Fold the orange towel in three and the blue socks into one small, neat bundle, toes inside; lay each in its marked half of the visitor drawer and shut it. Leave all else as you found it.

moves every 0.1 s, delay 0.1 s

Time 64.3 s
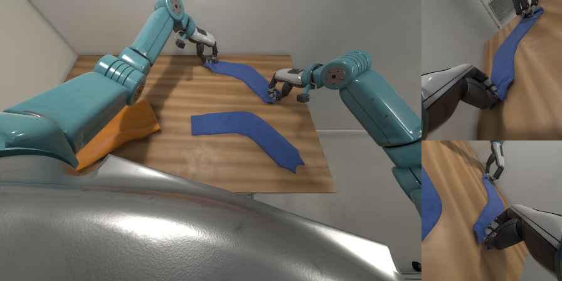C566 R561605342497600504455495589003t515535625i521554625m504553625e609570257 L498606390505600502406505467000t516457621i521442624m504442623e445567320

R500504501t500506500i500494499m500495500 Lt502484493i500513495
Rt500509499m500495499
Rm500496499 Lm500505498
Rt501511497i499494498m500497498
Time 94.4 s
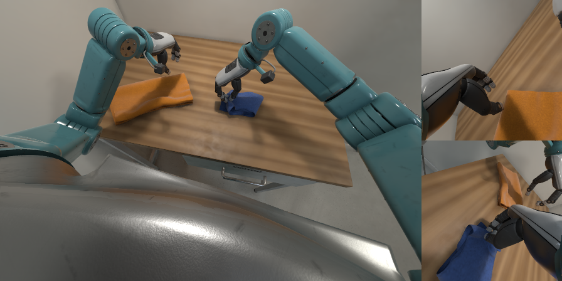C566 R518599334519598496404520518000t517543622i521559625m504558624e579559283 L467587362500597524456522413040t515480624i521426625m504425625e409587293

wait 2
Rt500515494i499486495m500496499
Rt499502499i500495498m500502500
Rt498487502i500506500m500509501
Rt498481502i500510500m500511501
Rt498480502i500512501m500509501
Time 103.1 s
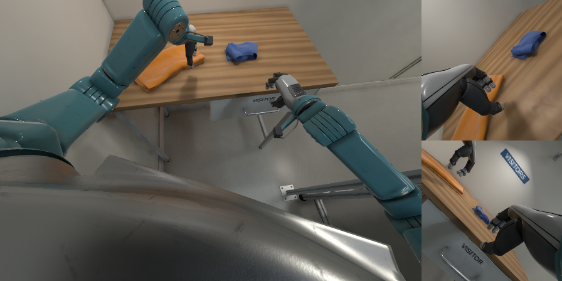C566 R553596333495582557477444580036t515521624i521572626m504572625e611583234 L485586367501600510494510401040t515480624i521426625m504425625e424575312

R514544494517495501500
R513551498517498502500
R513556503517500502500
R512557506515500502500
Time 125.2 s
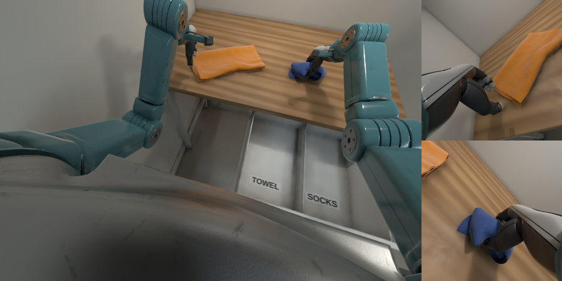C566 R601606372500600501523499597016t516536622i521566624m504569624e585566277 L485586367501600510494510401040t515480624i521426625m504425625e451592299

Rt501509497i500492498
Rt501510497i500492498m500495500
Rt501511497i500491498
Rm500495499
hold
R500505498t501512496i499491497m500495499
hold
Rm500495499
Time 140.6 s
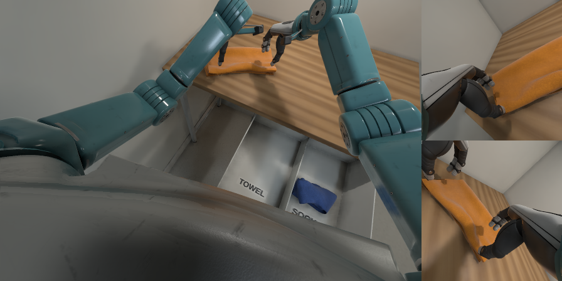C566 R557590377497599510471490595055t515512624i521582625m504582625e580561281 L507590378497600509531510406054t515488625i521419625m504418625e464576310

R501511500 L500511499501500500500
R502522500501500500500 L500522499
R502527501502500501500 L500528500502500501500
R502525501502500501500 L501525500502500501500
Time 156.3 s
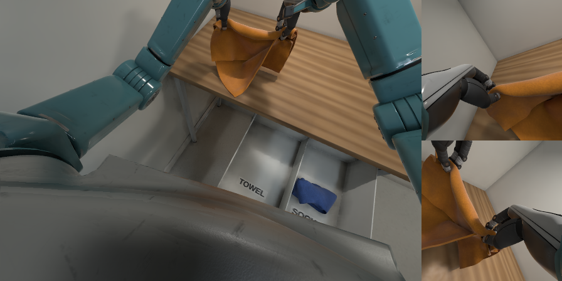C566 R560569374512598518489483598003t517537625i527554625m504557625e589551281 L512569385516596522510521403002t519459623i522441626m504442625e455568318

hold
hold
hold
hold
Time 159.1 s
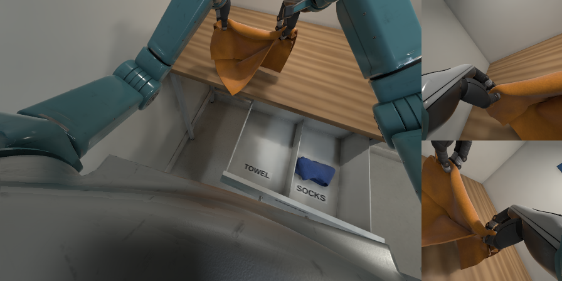C566 R560569374512597519490483598003t516537624i527554625m504557625e588551281 L512569385516596522509521403002t519459623i522441626m504443625e455568317

R517516482507510503500 L523515502505514507500
R515514479507508503500 L521514495505512505500
R513512474506505500500 L517512485506508502500
R511510470506502498500 L514510476506503499500
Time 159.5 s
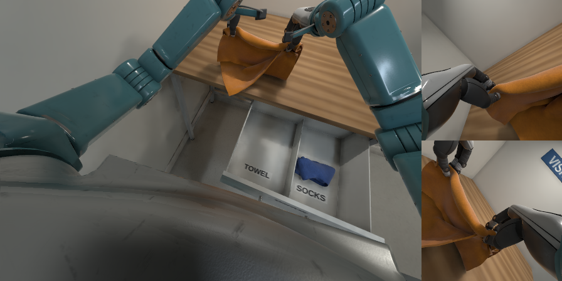C566 R567576366512596527503472596003t515537624i527554625m504557626e596561273 L521576385512596527490528405001t520458623i522441626m504443625e455568318

R510509468506500497500 L511509471507501497500
R510509468506500497500 L509509468507500497500
R508511469506500497500 L507511469506500497500
R507513471506500497500 L507512471506500497500
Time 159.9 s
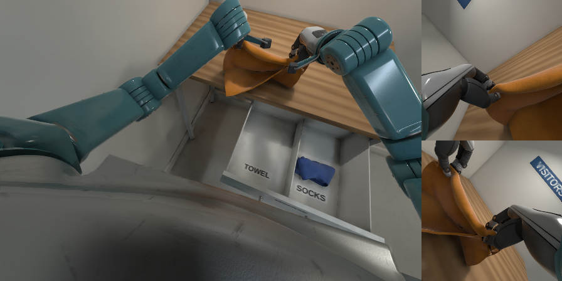C566 R571579353516592536502463593003t515538624i527554625m504557626e605568261 L526579373516592536490538408001t520458623i522441626m504443625e453576313

R506515473506500497500 L506514473506500497500e494517488
R505515474506500498500t503526489 L505516474506500497500e493516488
R504516475506500498500 L504516475506500498500
R504515477505500497500e510507473 L504515477506500498500
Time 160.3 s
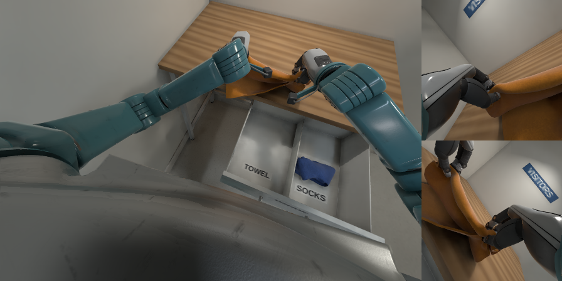C566 R573585342519588544501455589003t515538624i527554625m504557626e611574248 L528585362520587544491546412001t520458622i522441626m504443625e450584308

R502510485503500498500e507503483 L503510485
hold
R500501500 L500501500
hold
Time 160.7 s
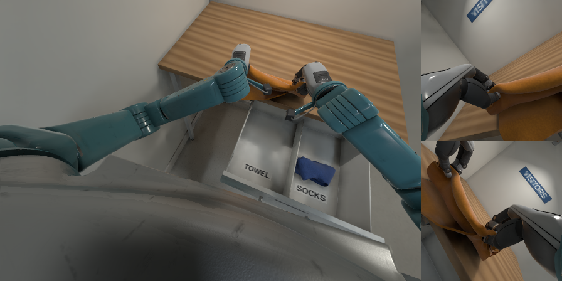C566 R574588337521585548500451587003t515538624i527554625m504558626e614576241 L529588357521585548492550414001t520458622i522441626m504443625e449588304

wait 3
R501500501
L501500500
R501500500
hold
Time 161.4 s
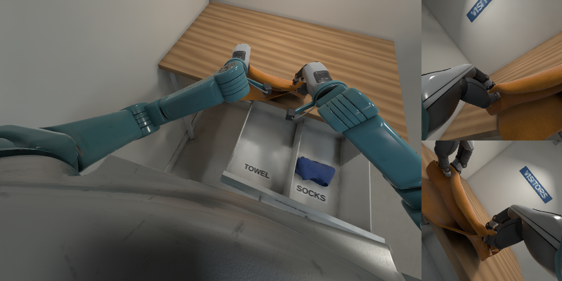C566 R574588337521585548500451587003t515538624i527554625m504558626e614576241 L529588357521585548492550414001t520458622i522441626m504443625e449588304

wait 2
Rt503524490i493486494
Rt502513495i493492496m500495497
Rt501501499i495501499m500500499
Rt502497500i498504499m500501499
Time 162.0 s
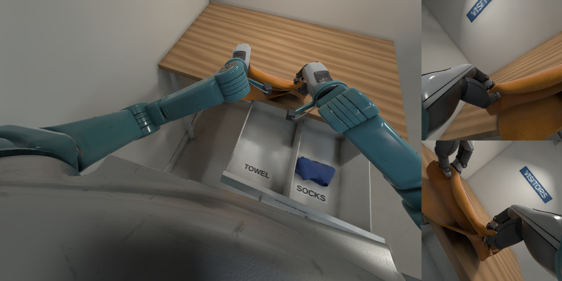C566 R575588337521585548500451587003t513538624i524555626m504558626e614576241 L529588357521585548492550414001t520458622i522441626m504443625e449588304

Rt503497501i499503500
Ri499502500
Rt502499500i499501500
Ri499500500
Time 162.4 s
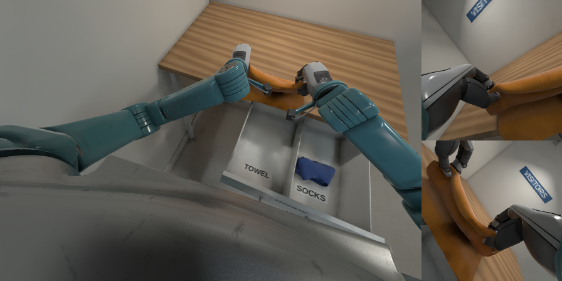C566 R575588337521585548500451587010t515534625i521560625m504559625e614576241 L529588357521585548492550414001t520458622i522441626m504443625e449588304

Ri500499500
Rt500501500
hold
Rt500502500
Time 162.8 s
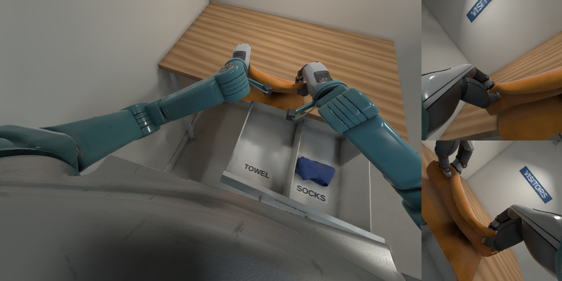C566 R575588337521585548500451587011t516533625i521559625m504559625e614576241 L529588357521585548492550414001t520458622i522441626m504443625e449588304

hold
hold
Rt500502499
Rt499502499
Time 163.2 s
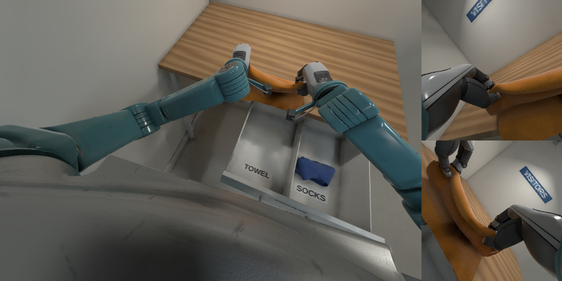C566 R575588337521585548500451587010t516534625i521559625m504559625e614576241 L529588357521585548492550414001t520458622i522441626m504443625e449588304

Ri500499500
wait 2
R500508499501500500500 L499508498501500499500
R500516499502500499500 L498515496502500499500
R500520499502500499500 L498519495502500499500
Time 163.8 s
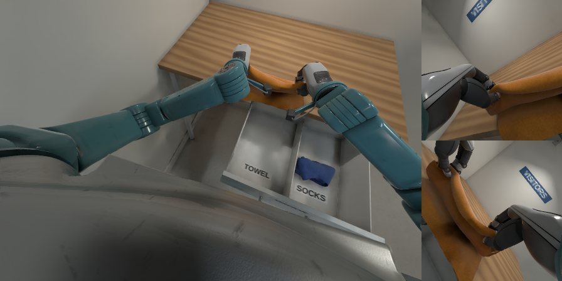C566 R575589337521585548500451587009t515535624i521559626m504559625e614577240 L529590357521585548492550414001t520458622i522441626m504443625e449589303

R500519499503500499500 L498519495502500499500
R499519498i500499499 L499519495503500499500
R499518498502500499500t499498500i500502499m500503500 L499518495
R499511497503500499500t499491500i500509499m500509500 L498511495502500499500t497494497i498507497m500499499
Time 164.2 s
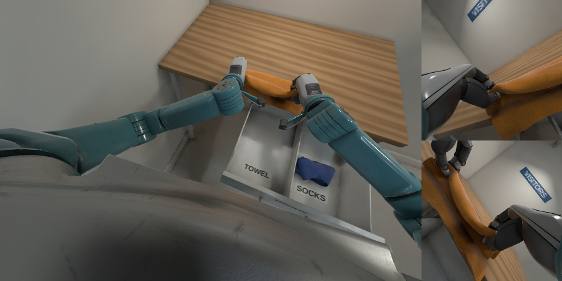C566 R574598337522583551499448585009t515535624i521559625m504559625e612581236 L528597355523583551493553416001t520458622i522441626m504443625e446592299

R499503496503500499500t500484500i500516499m500514500 L498503496503500498500t496518502i499486500m500481501e494501498
R499499496503500499500t500480500i500518500m500517500 L498500496503500499500t496536502i499475500m500474500
R498498496503500499500t501481500i500517501m500517500 L498499496503500499500t497538501i500471499m500478500
R498499496503500499500t500483500i500516501m500517500 L498499495503500499500t499524500i500481499m500483499
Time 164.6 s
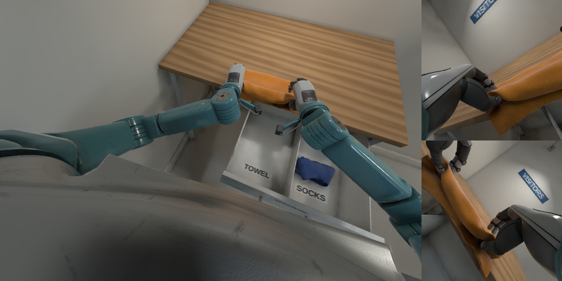C566 R574600335523581554499445584031t515524624i521570624m504570625e612583234 L528600353524581554494556418017t517465623i521435626m504432626e444594298

R498499496503500499500t500490500 L498499495503500499500
R498499495503500498500 L498499495503500499500t500501500i500498500m500495500
R498499494503500498500 L498499495503500498500
R497499493503500499500 L497499493503500498500
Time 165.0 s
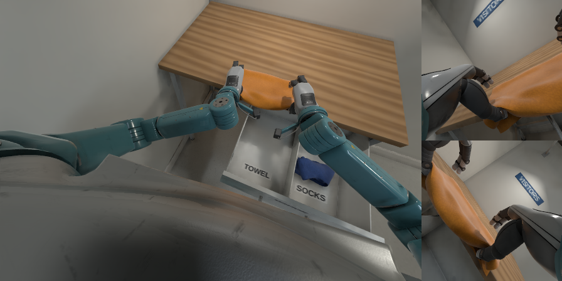C566 R573600334525578558497441581069t515505624i521589625m504589625e611584231 L527600351525578557495560420071t515496624i521410625m504411625e442595296

R496499492504500499500e501501494 L496499492504500498500
R496499491504500498500 L496498492504500498500
R496498491504500498500 L497499492504500499500
R497498491504500498500 L497499491504500499500
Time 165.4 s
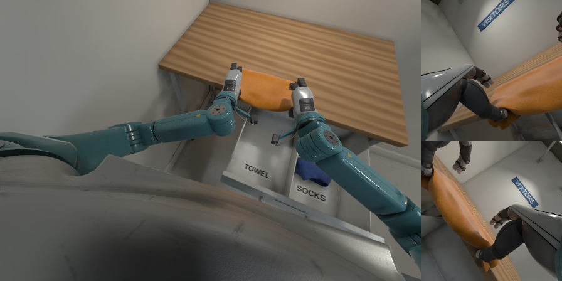C566 R572599330527574562496437577070t515504624i521589625m504589625e611585229 L525599348528574561497565424070t515495624i521410625m504410625e440596294

R496499491504500498500 L496499491504500498500
R496499492504500498500 L496499492504500498500
R496499492503500499500 L497499492503500498500
R496499491503500499500 L497498492503500499500
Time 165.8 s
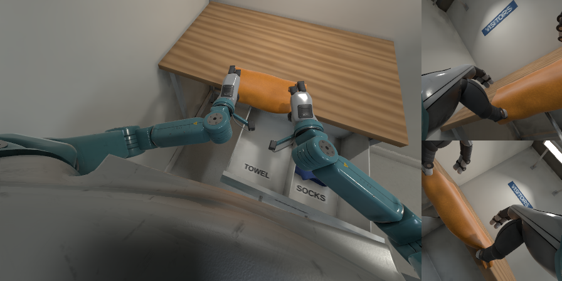C566 R570598327529569566494433574070t515504624i521589625m504589625e611586225 L524598345529570566498569428070t515495624i521410625m504410625e437598292

R496499491504500498500 L496499492504500499500
R497499491504500498500 L496499492504500498500e495501498
R497499492504500498500 L497499492504500498500
R498499495 L498499495
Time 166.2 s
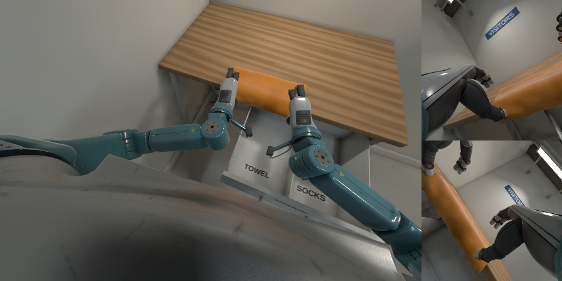C566 R569597324530566569492429570070t515504624i521589625m504589625e610588222 L523598342531566569500572431070t515495624i521410625m504410625e435599290

hold
hold
hold
hold
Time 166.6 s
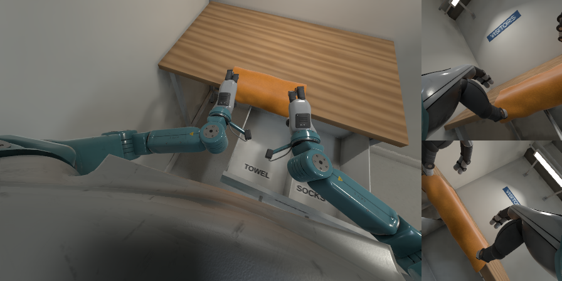C566 R568597322531563571491428568070t515504624i521589625m504589625e610588221 L522597340532564570501574433070t515495624i521410625m504410625e434599290

hold
hold
hold
hold
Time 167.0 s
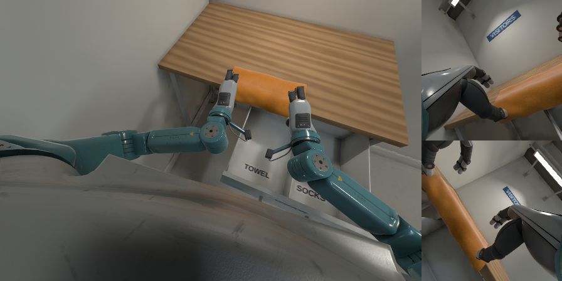C566 R568597322531563571491428568070t515504624i521589625m504589625e610588221 L522597340532564570501574433070t515495624i521410625m504410625e434599290

hold
R500505500502500500500t500495500i500504500m500505500 L500505500502499499500t500505500i500496500m500496500
R499510499503500499500t500492500i500507500m500507500 L500509500504499498500t500508500i500493500m500493500
R499513498504500498500 L501511500505500498500
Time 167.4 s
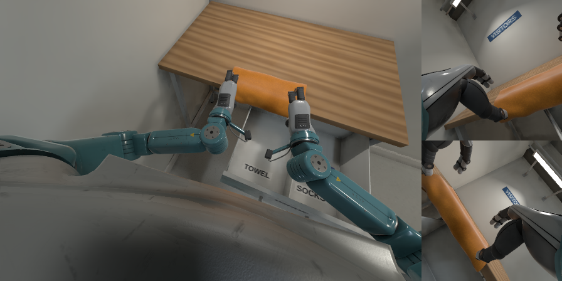C566 R568598322531562572491426567075t515502624i521592626m504592625e609588220 L522598340532562572502575434075t515498624i521408625m504408625e434599289

R500512499505501498500 L501512501505500499500
R501512501505501498500 L501512503505500499500
R501513504505500498500 L502512506505500498500
R503514508505500498500 L504513510505500497500
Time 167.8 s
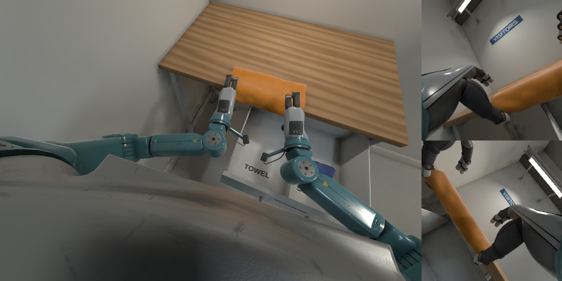C566 R568603322534556576490422562085t515496624i521596625m504596625e607591218 L522603341533556576504580440085t515504624i521404625m504404625e434600287

R505514512505500497500 L506513514505500497500
R506512514505500498500e496502509 L507512516505500498500
R506510515504499498500 L507510515504500498500
R506508514503500499500 L507508514503500499500
